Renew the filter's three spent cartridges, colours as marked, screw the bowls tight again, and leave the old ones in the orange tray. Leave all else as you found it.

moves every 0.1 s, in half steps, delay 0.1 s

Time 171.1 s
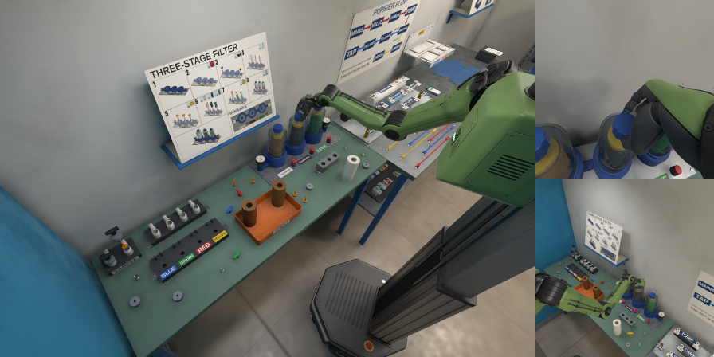C550 R550698515463593496489500599017t502528621i519573625m506545563r490543556e632657450

hold
R500500500500500500500
hold
hold
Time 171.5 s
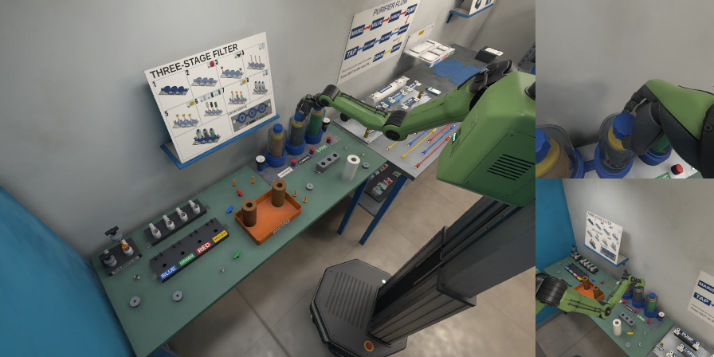C550 R550698515464593496488500599017t502528621i518574625m506545563r490543556e631657449

hold
hold
R500500502t517524493i501469490
Rt503504500i499495500
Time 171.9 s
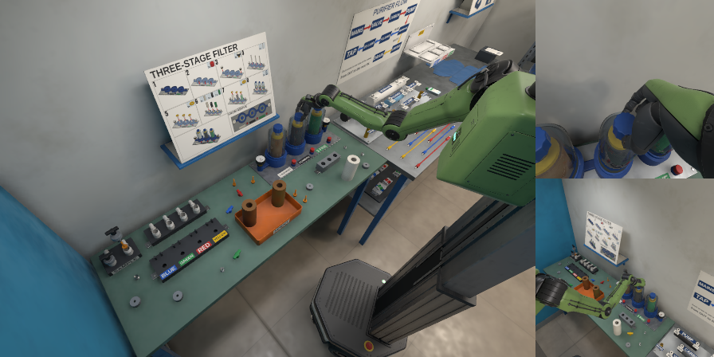C550 R550698515464593496488500599017t502528621i518574626m506545563r490543556e631657449

Rt500499500i500501500
R502500502t501497500i500502500
Rt502496500i500503499
Rt504492501i500506500m500499502r500499502
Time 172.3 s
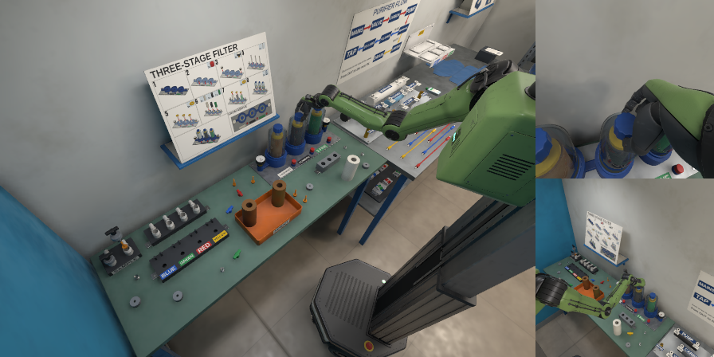C550 R549698515463593496489500599022t501524621i519577626m506545563r490543556e632657449

R502500502t509489502i498507500m500499505r500499505
Rt509492502i497503500m500498507r500499505
R502490500500504502500t508495502m500499507r500499506
R506466502499510508500t505498501i499498499m500500505r500499505
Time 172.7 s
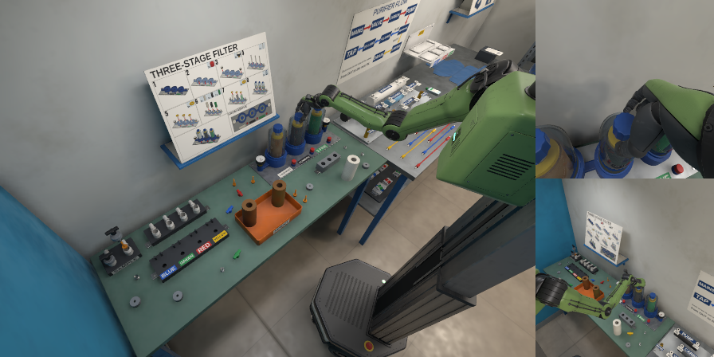C550 R550698515463593496490500599033t511514623i516582626m506543570r490541562e632657450

R502450498499510510500i499498500m500500503r500499504
R485452481499504510500t502500500m500500502
R459464461499494512500r500500501
R434482443499484512500
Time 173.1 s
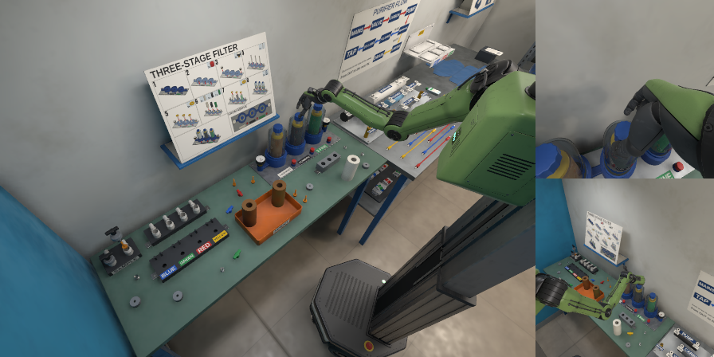C550 R546688511455589497493500600033t514513624i515580626m506543574r490540565e632658449

R421496432499480510500
R416504428499478510500
R425514437499482512500
R446532454497488512500
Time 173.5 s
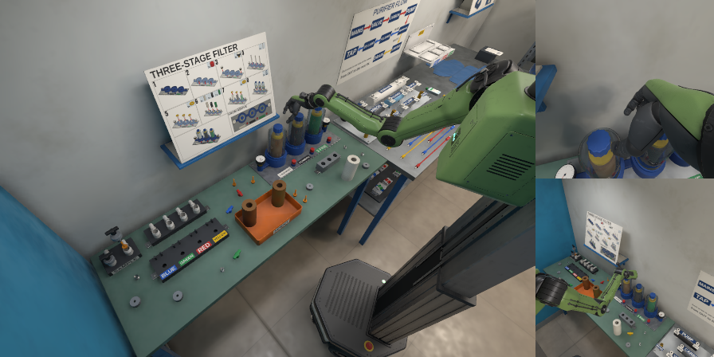C550 R530689497449585489479500598033t515513624i515580626m506543574r490540566e624659441

R470546470497494510500
R487548487
R498540496t500507501i500493500
R502522500t500512501i500488500
